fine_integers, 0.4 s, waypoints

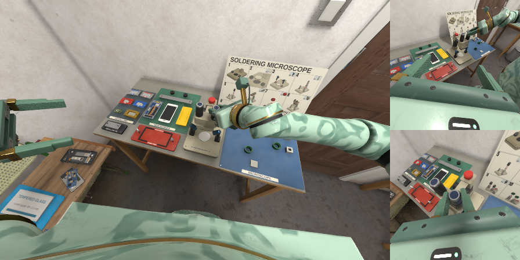R 485 -33 983, 68 46 -57, 57 -82 2, 27. L 301 330 1097, 60 -70 -38, -78 -62 -10, 110. Base. Camera 149 8 1331, 56 6 -82, 11 -99 0
48525,-3268,98288,-24535,-7824,-12827,2735,30063,33044,109689,20494,-10765,14423,11000,0,0,0

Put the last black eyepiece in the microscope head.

48543,-3258,98151,-24632,-7872,-12727,3834,30095,33041,109666,20503,-10751,14433,11000,17,-53,-2
